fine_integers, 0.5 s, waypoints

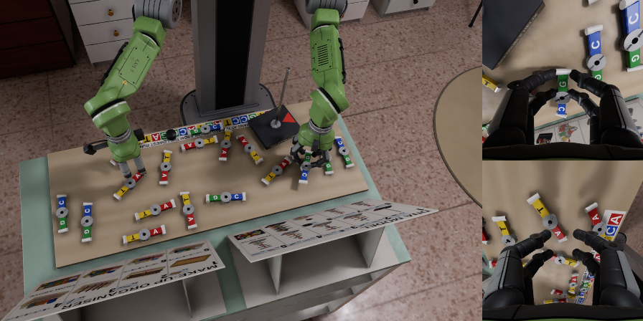R 492 -440 78, -1 5 -100, -99 -12 0, 33, tips 19 -25 146, 18 24 147, -18 24 147, -18 -24 147. L 574 38 50, 3 -2 -100, 48 88 0, 18, tips 18 18 146, 18 -17 146, -18 -17 146, -18 17 146. Base. Camera 1078 -366 1063, -46 19 -87, 27 96 6
49175,-43981,7830,-23256,20686,566,3285,1875,-2461,14635,1842,2424,14655,-1842,2424,14684,-1842,-2417,14677,57432,3765,4974,7672,30080,-125,1813,1818,1756,14578,1842,-1657,14588,-1842,-1710,14591,-1842,1681,14589,0,0,0

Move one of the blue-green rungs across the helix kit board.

49163,-43988,7823,-23256,20687,560,3261,1881,-2402,14555,1842,2485,14731,-1842,2415,14690,-1842,-2407,14682,56653,3117,5251,15000,27527,-491,313,1841,474,14055,1842,353,13744,-1842,291,13757,-1842,-371,13764,-1,7,0
